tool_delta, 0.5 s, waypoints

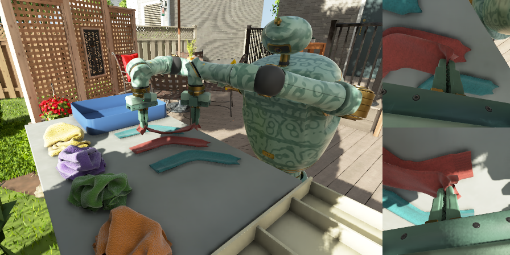R -186 335 817, 0 100 2, -77 1 -64, 3. L 20 333 847, 0 100 1, 96 0 -27, 3. Base. Camera 1232, 0 39 92, 100 -1 0

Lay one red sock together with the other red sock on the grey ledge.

R506503527499501500499 L499499527500500500499 B500500500
